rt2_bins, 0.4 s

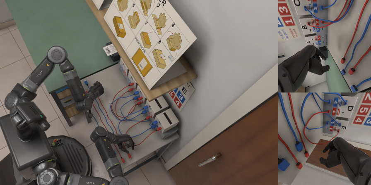R 481 -260 81, 13 -81 -57, 99 16 0, 10, tips 15 29 124, 15 65 126, 6 43 74, -10 40 66, -22 39 60. L 482 192 90, 11 80 -59, -99 14 0, 10, tips 14 -29 125, 15 -64 125, 7 -43 74, -10 -40 66, -21 -39 60. Base. Camera 269 -489 1544, 27 32 -91, 86 -50 8

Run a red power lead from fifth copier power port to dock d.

0 121 122 95 134 129 100 229 128 128 128 128 128 128 128 128 128 128 128 128 128 128 128 126 136 90 119 129 147 227 128 128 128 128 128 128 128 128 128 128 128 128 128 128 128 128 128 128
